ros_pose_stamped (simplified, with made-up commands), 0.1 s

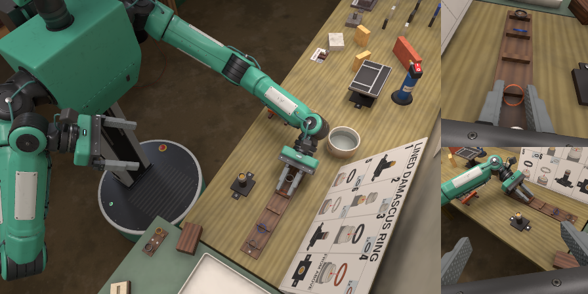R 462 -164 332, 58 62 -52, 74 -68 1, 110. L 755 69 29, 4 -87 -50, -100 -3 -2, 26. Camera 938 -356 939, -40 40 -82, 81 58 -11
right_pose: {position: {x: 0.4624, y: -0.1642, z: 0.3325}, orientation: {x: -0.798, y: -0.353, z: -0.449, w: 0.191}}
right_gripper: {position: 0.1100}
left_pose: {position: {x: 0.7545, y: 0.0689, z: 0.0286}, orientation: {x: 0.619, y: -0.605, z: 0.364, w: 0.343}}
left_gripper: {position: 0.0256}

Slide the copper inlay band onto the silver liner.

right_pose: {position: {x: 0.4624, y: -0.1643, z: 0.3325}, orientation: {x: -0.798, y: -0.353, z: -0.449, w: 0.191}}
left_pose: {position: {x: 0.7537, y: 0.0703, z: 0.0325}, orientation: {x: 0.625, y: -0.603, z: 0.360, w: 0.341}}
left_gripper: {position: 0.0198}
